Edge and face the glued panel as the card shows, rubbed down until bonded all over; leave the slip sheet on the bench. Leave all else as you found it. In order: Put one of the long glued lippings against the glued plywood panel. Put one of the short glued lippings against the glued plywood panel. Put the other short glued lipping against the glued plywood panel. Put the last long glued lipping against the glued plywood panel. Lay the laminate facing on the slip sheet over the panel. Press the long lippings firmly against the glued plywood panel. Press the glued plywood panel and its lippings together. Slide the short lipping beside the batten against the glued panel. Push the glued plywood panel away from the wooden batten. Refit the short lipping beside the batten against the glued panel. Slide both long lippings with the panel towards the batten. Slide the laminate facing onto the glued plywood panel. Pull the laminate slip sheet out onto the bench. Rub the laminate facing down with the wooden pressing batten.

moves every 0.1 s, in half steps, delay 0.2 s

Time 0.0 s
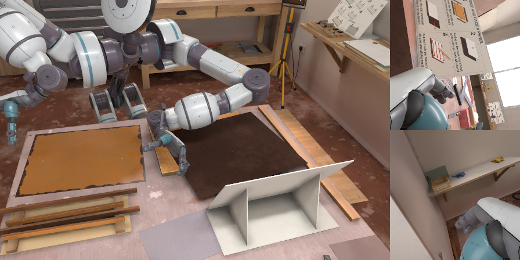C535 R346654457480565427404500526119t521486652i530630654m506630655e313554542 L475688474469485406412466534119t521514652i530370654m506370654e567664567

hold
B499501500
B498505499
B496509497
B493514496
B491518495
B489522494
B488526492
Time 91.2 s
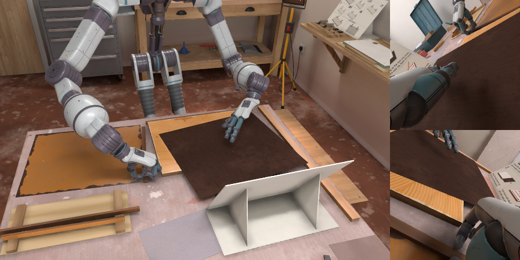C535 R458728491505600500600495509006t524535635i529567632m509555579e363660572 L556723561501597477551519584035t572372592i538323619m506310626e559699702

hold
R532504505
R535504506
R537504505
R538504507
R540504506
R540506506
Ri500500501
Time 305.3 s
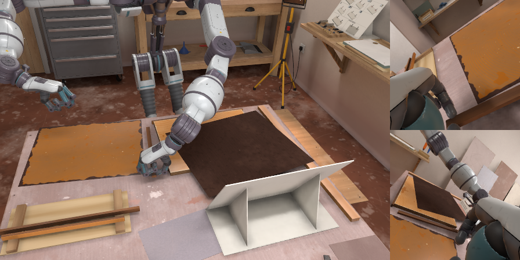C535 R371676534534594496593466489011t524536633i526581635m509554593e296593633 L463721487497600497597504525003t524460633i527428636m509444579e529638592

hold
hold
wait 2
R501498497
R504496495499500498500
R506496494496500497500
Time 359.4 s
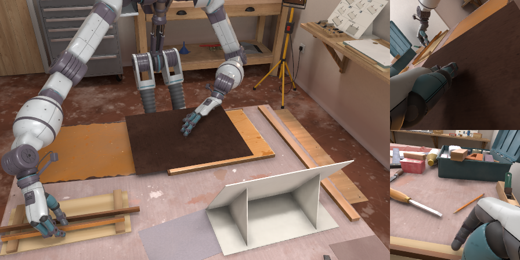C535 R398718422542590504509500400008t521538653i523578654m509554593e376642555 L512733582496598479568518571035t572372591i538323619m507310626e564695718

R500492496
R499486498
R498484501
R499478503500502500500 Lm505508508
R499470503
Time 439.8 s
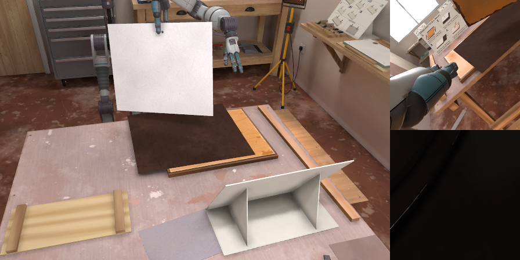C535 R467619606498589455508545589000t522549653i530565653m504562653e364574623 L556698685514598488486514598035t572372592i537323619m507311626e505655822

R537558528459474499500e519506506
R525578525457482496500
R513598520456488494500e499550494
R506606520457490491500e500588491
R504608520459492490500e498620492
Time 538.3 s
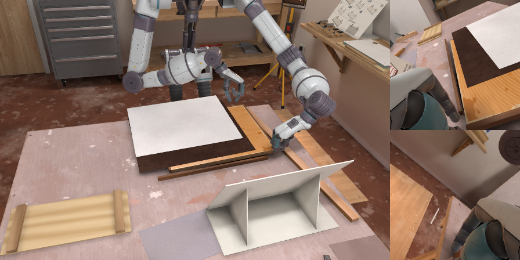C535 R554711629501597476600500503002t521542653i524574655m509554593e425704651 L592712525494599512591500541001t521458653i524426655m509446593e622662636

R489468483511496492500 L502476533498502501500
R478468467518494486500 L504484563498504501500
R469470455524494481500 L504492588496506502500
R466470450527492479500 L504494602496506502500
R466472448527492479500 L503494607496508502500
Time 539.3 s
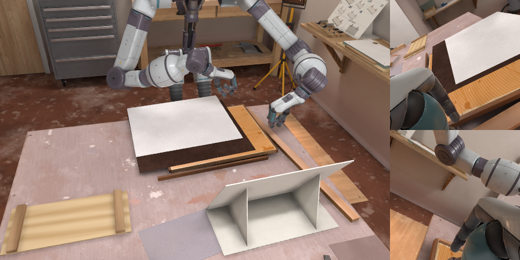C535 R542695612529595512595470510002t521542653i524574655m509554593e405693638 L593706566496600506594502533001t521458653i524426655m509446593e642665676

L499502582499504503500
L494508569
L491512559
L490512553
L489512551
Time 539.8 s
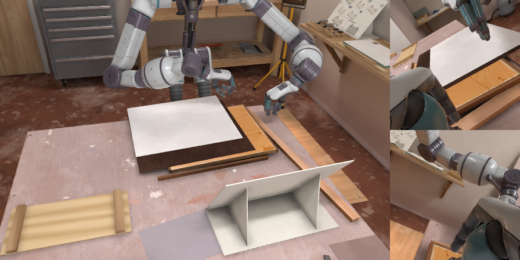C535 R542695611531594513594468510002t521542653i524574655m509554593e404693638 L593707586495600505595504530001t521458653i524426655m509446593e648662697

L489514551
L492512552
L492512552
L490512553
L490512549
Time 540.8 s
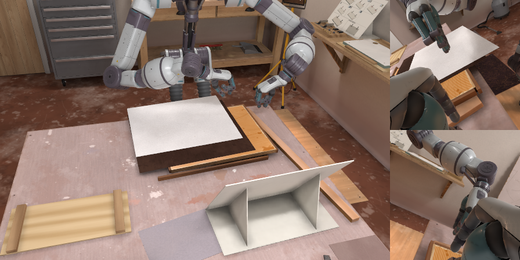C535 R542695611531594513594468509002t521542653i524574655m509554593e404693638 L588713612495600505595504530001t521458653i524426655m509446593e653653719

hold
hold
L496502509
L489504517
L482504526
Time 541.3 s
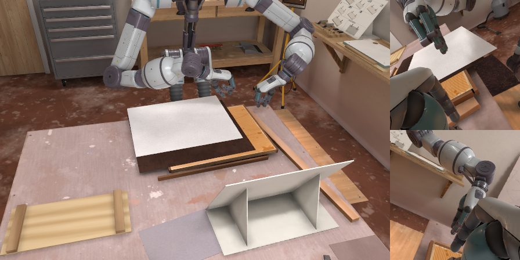C535 R542695611531594513594468509002t521542653i524574655m509554593e404693638 L587713613494600505595504530001t521458653i524426655m509446593e653652719

L476504531
L474506532
L475506534
L477506533
L477506528
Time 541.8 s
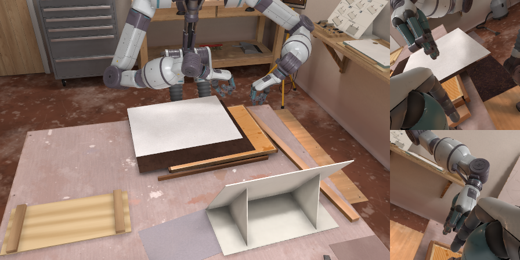C535 R542695611531594513594468509002t521542653i524574655m509554593e404693638 L581714620495600505595504530001t521458653i524426655m509446593e653650725

L480510518
L483510507
L488510502
L492508498
L494504497
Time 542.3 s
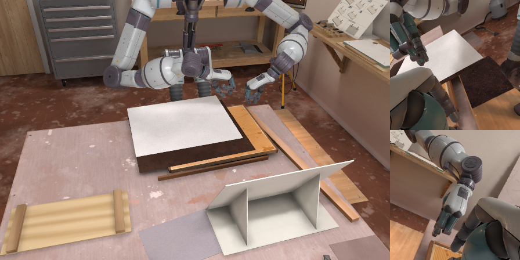C535 R542695611531594513594468509002t521542653i524574655m509554593e404693638 L576717625494600505595504530001t521458653i524426655m509446593e652651727

L495502498
L496500500
L495500498
L495500498
L495500498
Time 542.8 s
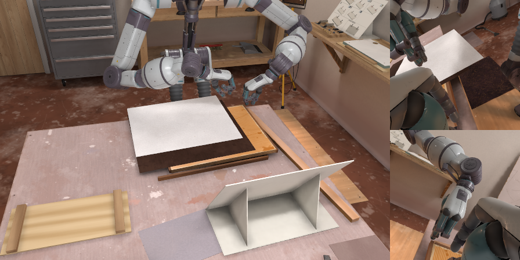C535 R542695611531594513594468509002t521542653i524574655m509554593e404693638 L575717625494600505595504530001t521458653i524426655m509446593e651653726

L495500498
L495500498
L495500498
L495500498
L495500498
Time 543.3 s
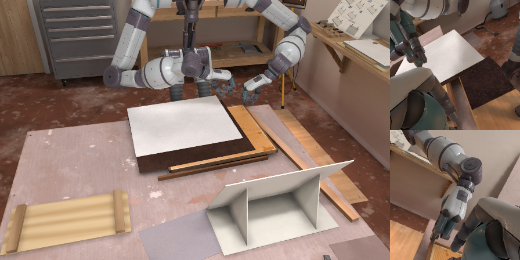C535 R542695611531594513594468509002t521542653i524574655m509554593e404693638 L573718624494600505595504530001t521458653i524427655m509446593e651654726

Li499497500
hold
Li499495501
hold
Li499494501
Li499494501
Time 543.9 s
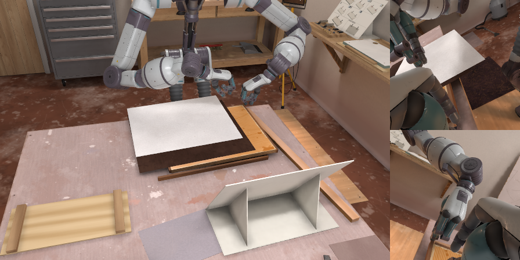C535 R542695611531594513594468509002t521542653i524574655m509554593e404693638 L572718624495600505595504530000t521458653i524429654m509446593e650654725

L500498500i498493502
L503498501
L508498502i498493502
L510498502500500500500
L512498501i499496501
L513496502
L516490500i500503499
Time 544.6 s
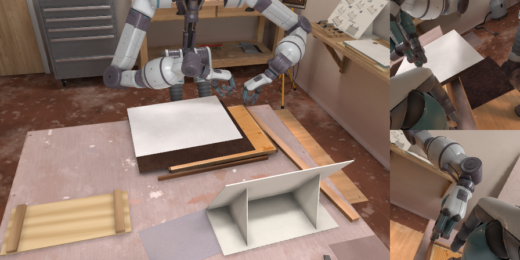C535 R542695611531594513594468509002t521542653i524574655m509554593e404693638 L574717625495600505595504530003t521458653i523421656m509446593e652652726

L518484495i501505499
L520484487
L522488482
L524492473
L525496466
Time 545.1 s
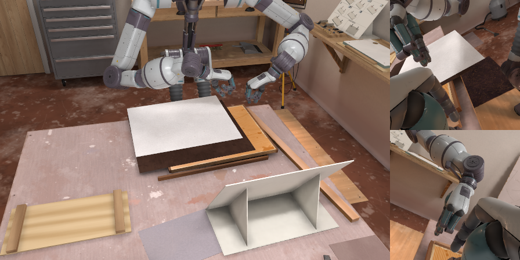C535 R542695611531594513594468509002t521542653i524574655m509554593e404693638 L579714623495600505595504530001t521458653i524425655m509446593e654649725

L526498464
L523498467
L520498474
L516500480
L508500489
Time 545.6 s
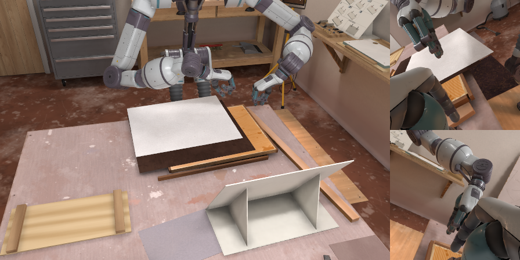C535 R542695611531594513594468509002t521542653i524574655m509554593e404693638 L586713614494600506595504530001t521458653i524426655m509446593e653652720

hold
hold
L495500507
L488502516
L482504526
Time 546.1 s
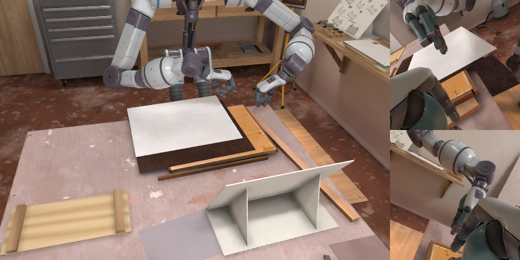C535 R542695611531594513594468509002t521542653i524574655m509554593e404693638 L587713613495600506595504530001t521458653i524426655m509446593e653652719

L477506533
L475506534
L475506534
L476508531
L477508528
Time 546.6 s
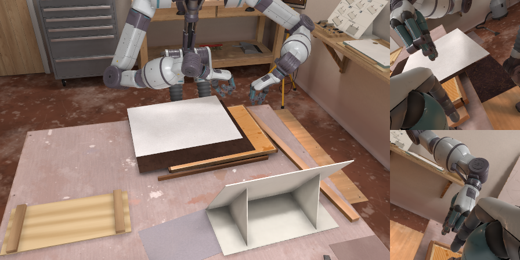C535 R542695611531594513594468509002t521542653i524574655m509554593e404693638 L581714621495600505595503530001t521458653i524426655m509446593e654650724

L482508517
L485510506
L488510499
L489508497
L492504498
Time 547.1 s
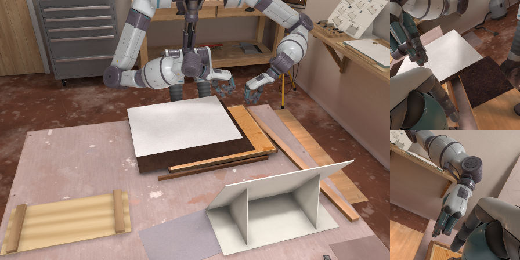C535 R542695611531594513594468509002t521542653i524574655m509554593e404693638 L576717625495600505595503530001t521458653i524426655m509446593e653651727

L493502499
L493500499
L495500498
L495500498
L493500499
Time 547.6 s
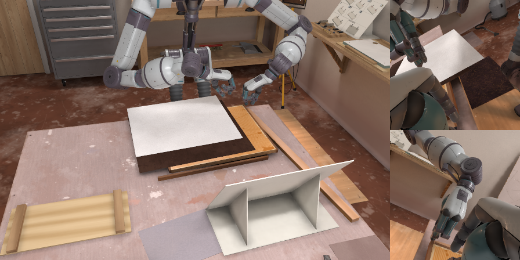C535 R542695611531594513594468509002t521542653i524574655m509554593e404693638 L574717624495600505595503530001t521458653i524426655m509446593e652653726

L493500499
L495500498
L494500497
L492500498
L493500499i499496500
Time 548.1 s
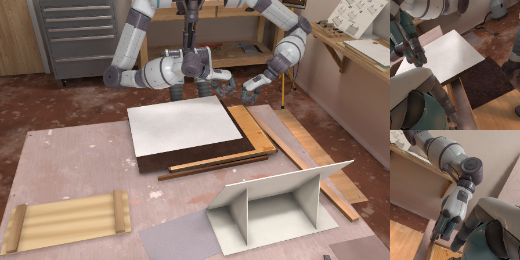C535 R542695611531594513594468509002t521542653i524574655m509554593e404693638 L572717624495600506595503530000t521458653i524429655m509446593e651654725

L495500498i499494501
Li498492501
Li498491502
Li498490502
Li498489503
Li498488503
L500498500i498488503
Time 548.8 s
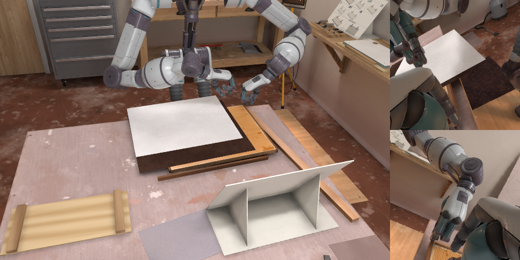C535 R542695611531594513594468509002t521542653i524574655m509554593e404693638 L572718624495600506595503530000t521458653i525431653m509446593e651655725

L503498501i498487503
L507500501
L511500503i498489502
L514498504
L514498504
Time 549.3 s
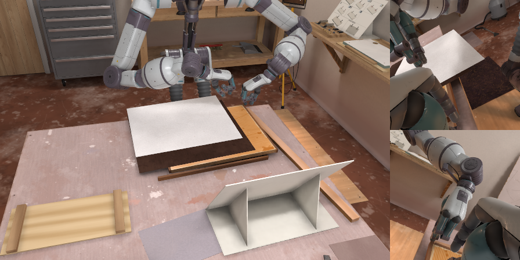C535 R542695611531594513594468509002t521542653i524574655m509554593e404693638 L573717624495600506595503530002t521457653i524424655m509446593e652653726

L516492500i499497501e504492507
L519486497i500505499
L520484491i501508499
R500500500 L523484483i501508498
L524490473
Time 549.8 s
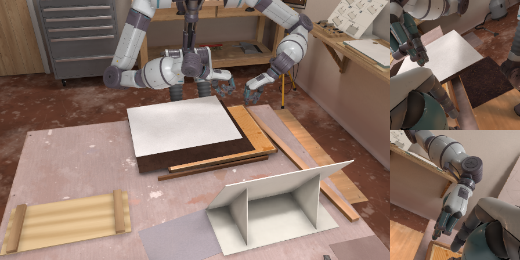C535 R542695611531594513594468509002t521542653i524574655m509554593e404693638 L578715624495600505595504530003t521458653i523421656m509446593e653649727

L525494466
L525498462
L523498463
L520498469
L516498478
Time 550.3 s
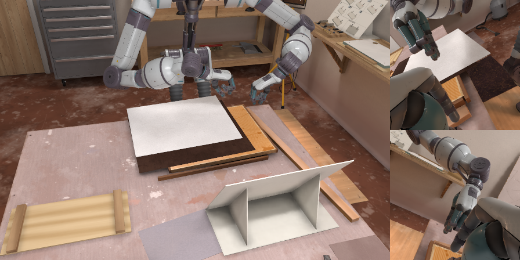C535 R542695611531594513594468509002t521542653i524574655m509554593e404693638 L584713616494600505595504530001t521458653i524426655m509446593e653652721

L510498488
hold
L500500500
hold
hold
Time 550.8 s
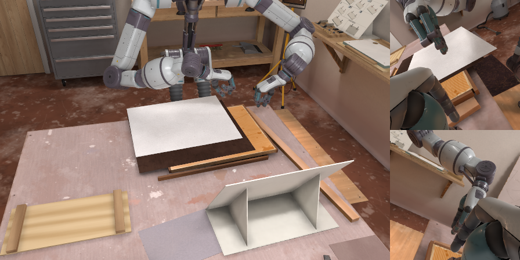C535 R542695611531594513594468509002t521542653i524574655m509554593e404693638 L587713612495600505595504530001t521458653i524426655m509446593e653653719

hold
L495502507
L489504517
L482506526
L477506533
L475506534
L475506534
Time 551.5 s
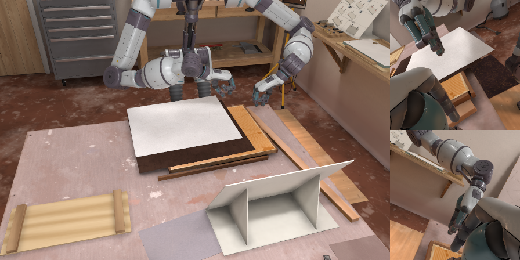C535 R542695611531594513594468509002t521542653i524574655m509554593e404693638 L583714618495600505595503530001t521458653i524426655m509446593e653651722

L478508532
L478508527
L482510517
L483510507
L487510500
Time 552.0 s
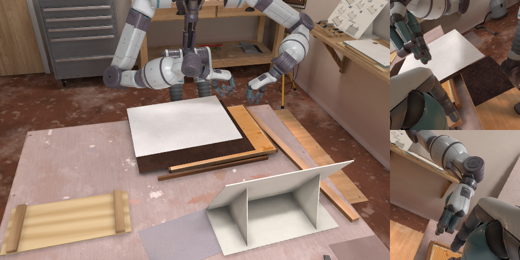C535 R542695611531594513594468509002t521542653i524574655m509554593e404693638 L577716625495600505595503530001t521458653i524426655m509446593e653650727

L489508497
L492506498
L493502499
L495500498
L495500498
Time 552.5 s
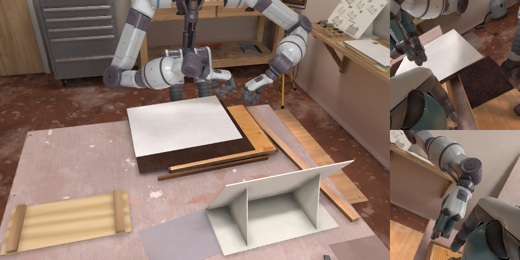C535 R542695611531594513594468509002t521542653i524574655m509554593e404693638 L575718625495600506595503530001t521458653i524426655m509446593e652652726

L495500498
L492500498
L492500498
L495500498
L495500498i500499501
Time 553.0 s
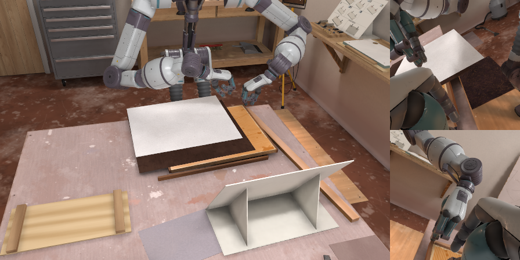C535 R542695611531594513594468509002t521542653i524574655m509554593e404693638 L573718624495600505595504530001t521458653i524427654m509446593e651654725

L493500499
L493500499i499497501
L492500498i499495501
L492500498i499493501
hold
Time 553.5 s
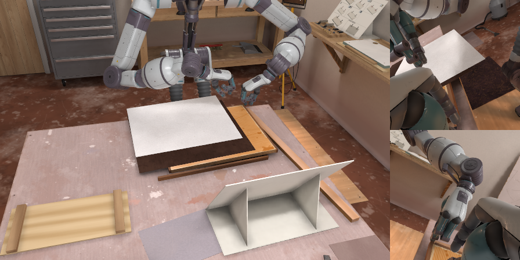C535 R542695611531594513594468509002t521542653i524574655m509554593e404693638 L572718624495600506595503530000t521458653i525431654m509446593e650655725

Li498490503
Li498489503
Li498487503
Li498487503
L495502498i498486503
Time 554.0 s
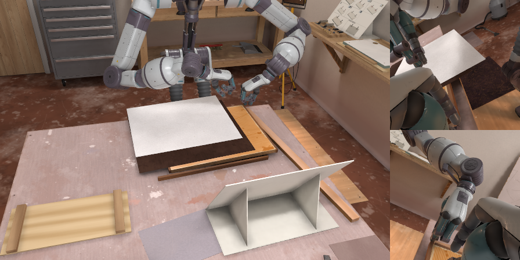C535 R542695611531594513594468509002t521542653i524574655m509554593e404693638 L571718624495600506595503530000t521457653i525431654m509446593e650655724

L492502498i498485503
Li497484503
Li497484503
Li497485503
L496502497
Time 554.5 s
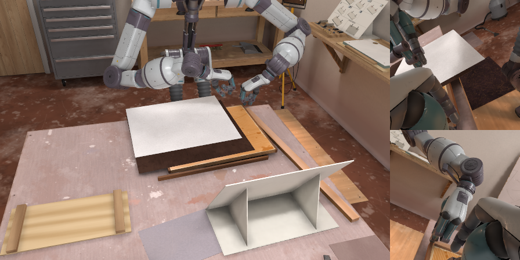C535 R542695611531594513594468509002t521542653i524574655m509554593e404693638 L571718624495600506595503530001t521457653i524427655m509446593e650656724

L496502497
hold
Li501508499
L503500501i502511498
L505500502i501510498
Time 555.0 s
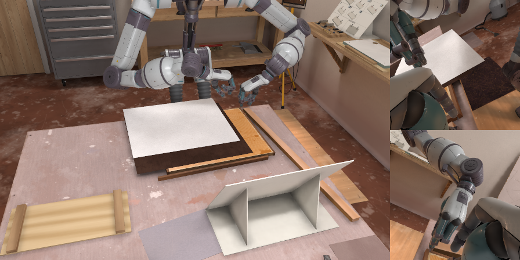C535 R542695611531594513594468509002t521542653i524574655m509554593e403693638 L570718624495600506595503530007t521457653i522414657m509446593e650656724

L511500503i501505499
L514498504
L514498504
L514500506
L516500505
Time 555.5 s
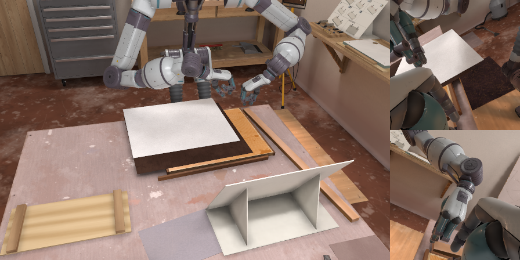C535 R542695611531594513594468509002t521542653i524574655m509554593e404693638 L572718624495600505595504530001t521458653i524426655m509446593e651653725

L515498503
L516494500
L517488498
L519484492
L521484484
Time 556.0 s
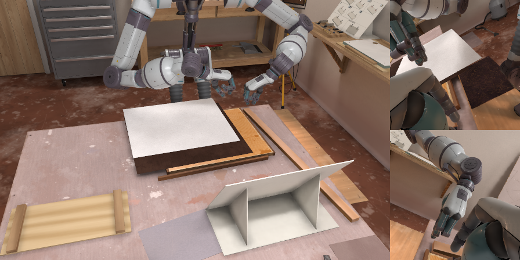C535 R542695611531594513594468509002t521542653i524574655m509554593e404693638 L577717625495600505595503530001t521458653i524426655m509446593e653649727

L523488474
L523492467
L524496464
L524496464
L522498468
